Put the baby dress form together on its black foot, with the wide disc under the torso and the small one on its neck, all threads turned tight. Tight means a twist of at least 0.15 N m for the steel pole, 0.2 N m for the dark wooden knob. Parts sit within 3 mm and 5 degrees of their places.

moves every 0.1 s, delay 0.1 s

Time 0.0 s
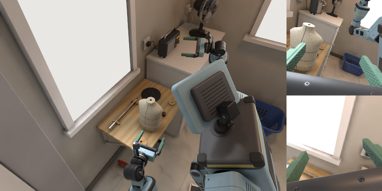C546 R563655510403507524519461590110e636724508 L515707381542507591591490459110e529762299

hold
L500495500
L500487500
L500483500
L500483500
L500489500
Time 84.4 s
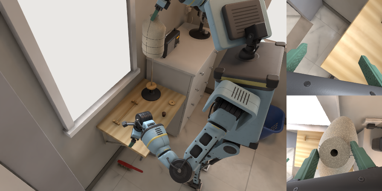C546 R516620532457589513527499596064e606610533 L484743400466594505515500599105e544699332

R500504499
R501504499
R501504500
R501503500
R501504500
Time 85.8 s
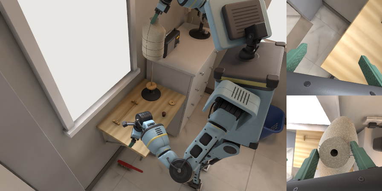C546 R516624532457589513527499596064e607612536 L484743400466594505515500599105e544699332

R501517500
R501526501500500499500
R501531501
R500536500
R501541499
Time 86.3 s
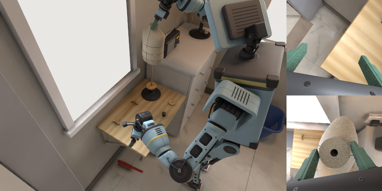C546 R516637532457589513527499596064e609619544 L484743400466594505515500599105e544699332

R501543500
R501544500
R501544500e504517512
R501544499
R501544499
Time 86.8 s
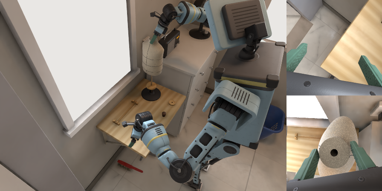C546 R516662532457589513527499596064e611630552 L484743400466594505515500599105e544699332

R501544500
R501544500
R501542500
R501535499
R501526499
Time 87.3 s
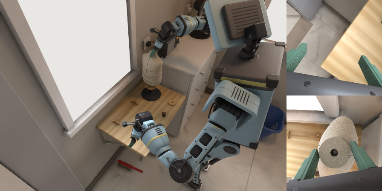C546 R516689532457589513527499596064e611642555 L484743400466594505515500599105e544699332

R501515500
R501509500
hold
hold
hold
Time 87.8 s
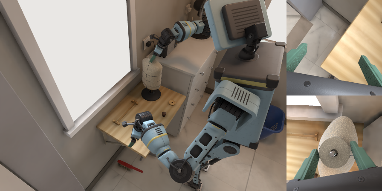C546 R516694532457589513527499596064e611644556 L484743400466594505515500599105e544699332

hold
R500499500500500500500
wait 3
R500500500500500500520
hold
hold
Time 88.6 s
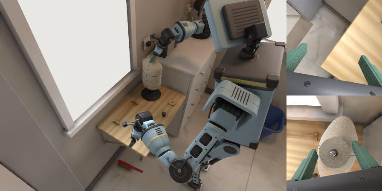C546 R516694532457589513527499596084e611644556 L484743400466594505515500599105e544699332

hold
hold
hold
R503489499 L506502510500503500500
R508479498500501499500 L513506521500507500496
R519474497 L520509532501511500500
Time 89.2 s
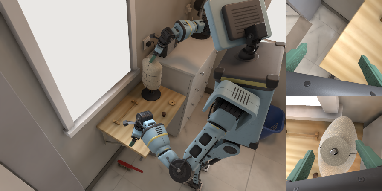C546 R517689532457589514527499596084e612642556 L487745405466594507521500598101e544701334

R530478497499501498500 L525511540501513500500
R542489497499502497500 L528511545501514500500
R551502497499503496500 L529512545502515500495e501521524
R554508497499503496500 L530512545502515500500e502521525
R554509497499503496500 L531511545502515500500e501518527
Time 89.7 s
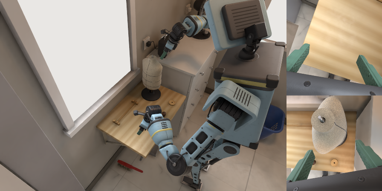C546 R544686530462592514532498595084e627639564 L504752430470594519549498587096e544711346

R552509498499503496500 L530510545502515500500e501516528
R547509498499503496500 L530511545501515500495e502516529
R536507498499503497500 L530511545502514501500e503515530
R524505499499502498500 L531511544502514501500e504514529
R512503499 L531511544502515501500e505513530
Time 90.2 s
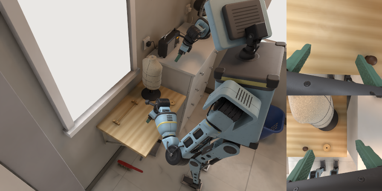C546 R563689529467593515536498593084e642640569 L520757453475593528569496573091e546720362

R504501500 L531510544502515501495e505512531
R500500500500500499500 L532509543502514502500
L533510543502514502497
L533510543502514502500
L533509543503513502500
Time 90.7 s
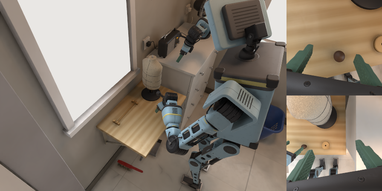C546 R564689529468594514536498593084e642640569 L540764479482591538587497549083e549725380

L533510542503513502500e512507532
L533510541502514503495e513506533
L533510538502513503500
L530509534502511502500
L523507526502508502500
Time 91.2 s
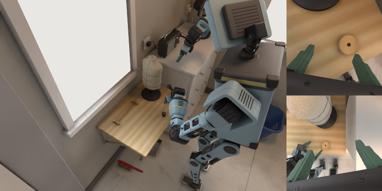C546 R564689529468594514536498593084e642640569 L556769498487589544596500529078e555728398

R500500500 L516504518502506501500
L508502509
hold
L500500500500500500500
hold
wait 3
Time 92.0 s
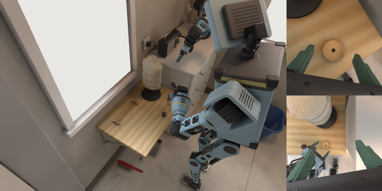C546 R564689529468594514536498593084e642640569 L560770503489588546597500523078e556727402

R500501501
hold
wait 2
L500509502
L499518504e500499503
L499520505e496496505
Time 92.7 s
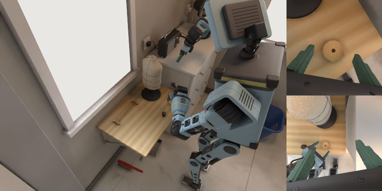C546 R564690529468594514536498593084e643640570 L560774504489588546597500523078e556727403

L498518505e498497505
L498517504
L500515503
L500508502
hold
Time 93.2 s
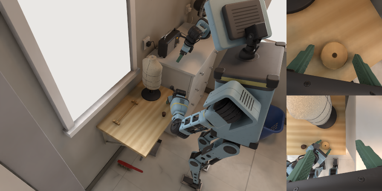C546 R564690529468594514536498593084e643640570 L560782506489588546597500523078e557727405

hold
L500500500500500500460
hold
hold
hold
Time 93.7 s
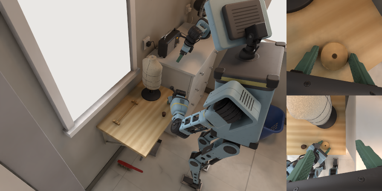C546 R564689529468594514536498593084e643640570 L560782506489588546597500523054e557727405

hold
hold
L500490499
L501479497501500499500
L500470494501501499500
L498464491501501499500
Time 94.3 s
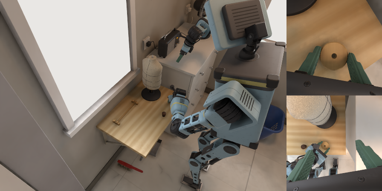C546 R564689529468594514536498593084e643640570 L560774505490587547597499523053e554726403

L493456492502501499500
L487452494502502498500
L485449496502502498500e481487498
L486448497502502498500e483487500
L487449498502502498500e482485504
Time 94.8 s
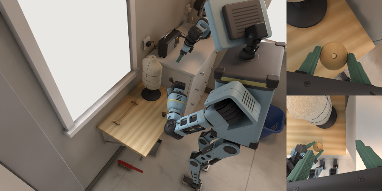C546 R564690529468594514536498593084e643640570 L554747501494586551598496519053e544720400

L487449499501502498500e482483507
L488448500501501499500
L488447502501501500500
R500500500 L489448504
L489448506501501500500e481470517
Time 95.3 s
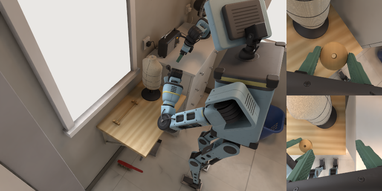C546 R564689529468594514536498593084e643640570 L548721501496585553598494517053e534708406

L488449509501500501500e480464517
L486450512501499502500
L483454519501497501500e487461523
L480458526500494501500e489457525
L477463531499490502500
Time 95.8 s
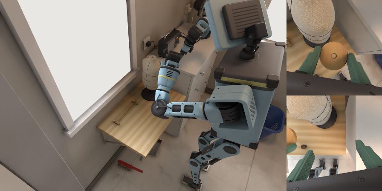C546 R564690529468594514536498593084e642640570 L540694509493584554598495520053e526687418

L476468533498487501500
L478476530496485501500
L481481525495485501500
L486488517496488501500
L491493510498492501500
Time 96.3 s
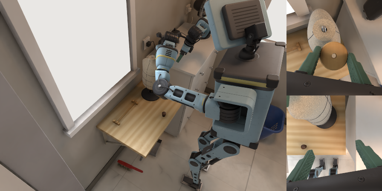C546 R564689529468594514536498593084e642640570 L529680525480587545590499543053e531669435

L495497505
L498499502500499500500
hold
hold
L491501505
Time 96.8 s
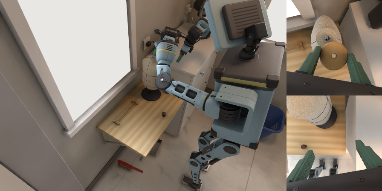C546 R564689529468594514536498593084e642640570 L527679527477588542588500548053e532667436

L482502510499500500500
L479503512
L480503512
L487506507
L496509503
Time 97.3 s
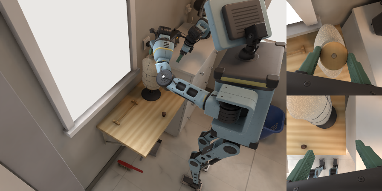C546 R564689529468594514536498593084e642640570 L518681532478588541588500548053e534664439

L500511501
L500511500
L500511500
L500510500
L500509500
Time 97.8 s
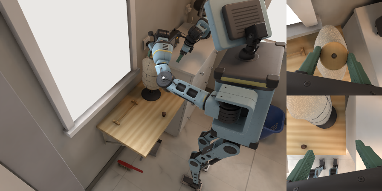C546 R564689529468594514536498593084e642640570 L518686533477588542588500548053e534667439

L500507499
L500504499
hold
hold
L500501500500500500524
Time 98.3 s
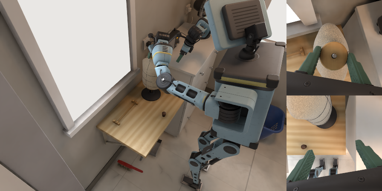C546 R564689529468594514536498593084e642640570 L518688532477588542588500548053e534669438

hold
hold
hold
hold
hold
R497508494501494498497 L501488498
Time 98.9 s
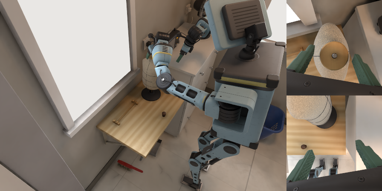C546 R564689529468594514536498593084e642640570 L518689532477588542588500548077e534669438

R493519486502486496495 L502477494500499500500
R489528479503479494500e476507494 L501473485501499500500
R487535475504474493497e470509491 L498478474501499500500
R486539472504471493500e467513489 L492492463502498501500
R486541471504469492496e465516487 L488508455502497501500
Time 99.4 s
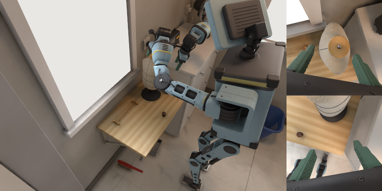C546 R558706517475596508495490599076e628645566 L517678521475587543587500550077e527668430

R486540471504469493500e465517484 L487518453502497501500
R487540471503470494497e467518482 L487521454502497501500
R488540471502470494500e468519480 L487524454501496500500
R488540471502470494496 L487525455501495500500
R488540471502470495500 L488525454500494500500
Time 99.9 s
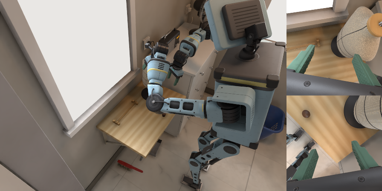C546 R550731500487599502434489575065e609655555 L509691493470584544582500557077e519682406

R489541471502471495497 L490524454499493499500
R489541471502471496500 L491523453499493498500
R489540471502471496496 L492523452499493497500e503517456
R490540471501471496500 L493522452498492497500e506515457
R490540471501471497497 L493521451498491497500
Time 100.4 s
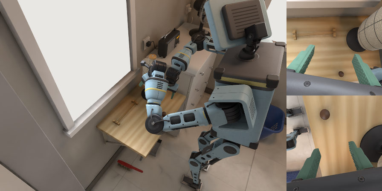C546 R544751485495600501406495533058e595669539 L504702469467586539574498567077e519692381

R491537473501473498500 L494519451498489496500
R493534475500475498500 L495519450497488496500
R495526482500481498500 L496517449496488496500
R496517488500488499500 L497516449496487495500
R498508494500494500500 L499515452495486495500
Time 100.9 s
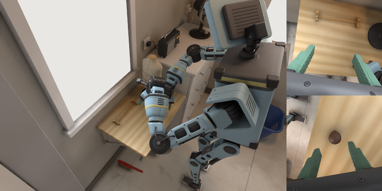C546 R540767473499600501400500493055e589679524 L501712441466590527557497582077e525692356

L500512457495487495500
L500508468496490496500
L500505479496493498500
L500503490
L500501497499499499500
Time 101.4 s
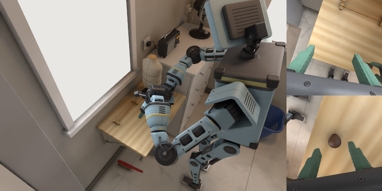C546 R540768473499600501400499492055e589680523 L501716426468594515542500591077e528690346

hold
hold
R499508500
R499516500
R500519500
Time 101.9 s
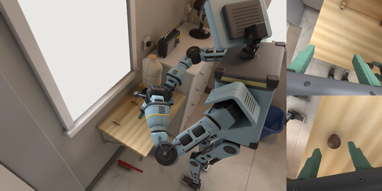C546 R540772473499600501400499492055e589682522 L501716426469594514542500591077e528690346

R500518500
R500516500
R500515500
R500514500
R500512500
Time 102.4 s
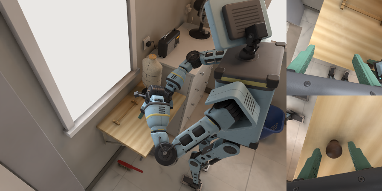C546 R540780473499600501400499492055e590688519 L501716426469594514542500591077e528690346

R500506500
R500502500
hold
R500500500500500500460
hold
hold
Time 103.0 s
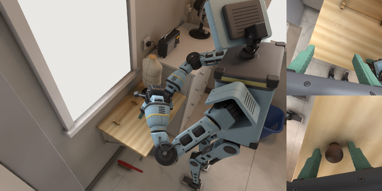C546 R540782473499600501400499492043e590689518 L501716426469594514542500591077e528690346

hold
hold
hold
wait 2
R500491500500499500500
R500481500500498500500
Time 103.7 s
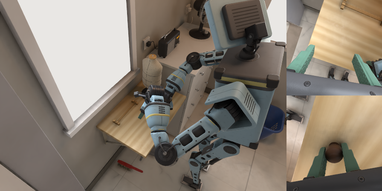C546 R540779473499600501400499491030e590688519 L501716426469594514542500591077e528690346

R499472501500497500500
R498467502500496500500
R493461506500495500500e495473511
R489458511500494499500
R485457515500492499500
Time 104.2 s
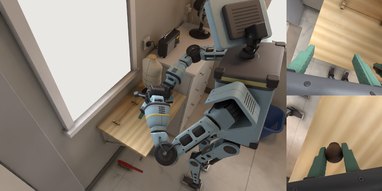C546 R537761476499600501402499483030e588675525 L501716426469594514542500591077e528690346

R483457517500490499500
R484456517500488499500
R484456517500487500500
R484456518500488500500
R485456518500488499500
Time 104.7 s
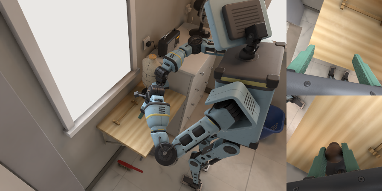C546 R528734486500600501409501459030e588662530 L501716426469594514542500591077e528690346

R485455517501488499500
R485456517501488500500
R486456518500488500500
R487455519500488500500
R488455519500488500500
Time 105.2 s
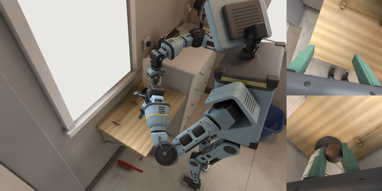C546 R521712495501600502419501441030e589650531 L501716426469594514542500591077e528690346

R488456519500488500500
R488456521500488500500
R489457523500488500500
R491459526500488500500
R492463529500488500500
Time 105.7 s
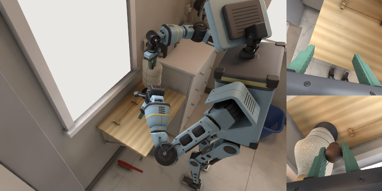C546 R515686509501600501437501422030e589640528 L501716426469594514542500591077e528690346

R493469532500488501500
R494475532500490501500
R496483527500492501500
R497490518501495501500
R499496509501498500500
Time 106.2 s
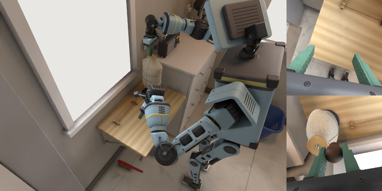C546 R513675522500600501449500414030e589635526 L501716426469594514542500591077e528690346

R500499503 L500500500
hold
hold
R505505508
R509509516
R511511519
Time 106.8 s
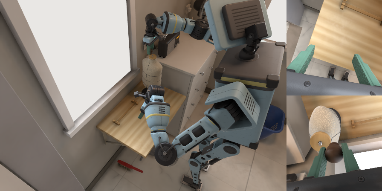C546 R514677525500600501449501414030e591636530 L501716426469594515542500591077e528690346

R510511517
R506509510
R502508503
R500507499500499499500
R500507500
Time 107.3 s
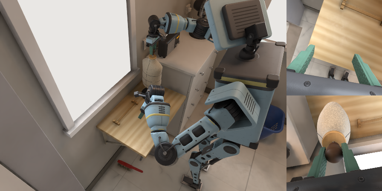C546 R517682531500600501450501414030e594638536 L501716426469594514542500591077e528690346

R500506500500500500500
R500506500
hold
R500502500
hold
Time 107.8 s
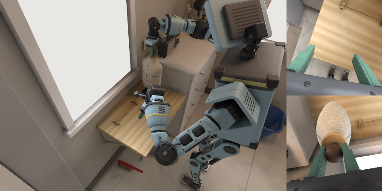C546 R518684531500600501450501414030e594639536 L501716426469594514542500591077e528690346

hold
R500502500500522500500
R499502500500544500500
R499502500500552500500e500495499
R500502500500553500500
R500502500500553500500
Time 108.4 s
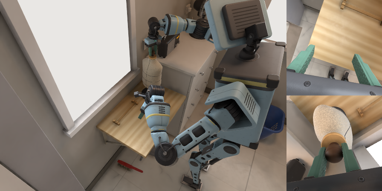C546 R517684531500600501409500459030e594638536 L501716426469594514542500591077e528690346

R499502500500553499500
R499502500500553499500
R499502500500553500500
R499502500500553500500
R499502500500553499500
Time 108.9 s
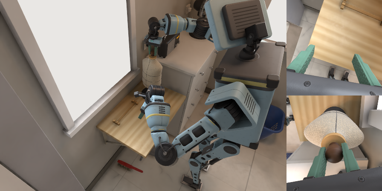C546 R517684531500600501416500555030e594637536 L501716426469594514542500591077e528690346

R499502500500553499500
R499502500500553500500
R499502500500553500500
R499502501500553500500
R499502501500553500500
